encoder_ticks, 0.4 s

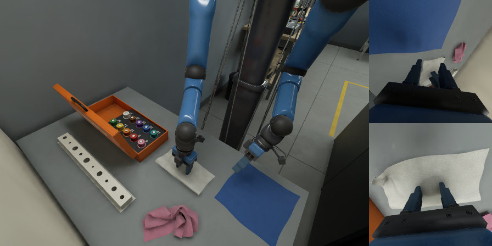R joints -32 8 77 0 -85 31, 421 -7 18, 0 0 -100, 0 100 0, 45. L joints 13 -38 120 27 -54 -119, 317 186 95, 56 -25 -79, 82 0 57, 44. Torso joints 845. Base. Camera 772 252 701, -58 -44 -69, -63 77 4
1689,2138,2927,2047,1078,2406,45,2200,1616,3418,2359,1430,698,44,845,0,0,2048

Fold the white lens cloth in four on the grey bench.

1690,2141,2913,2047,1090,2406,40,2199,1616,3418,2359,1430,698,44,845,0,0,2048
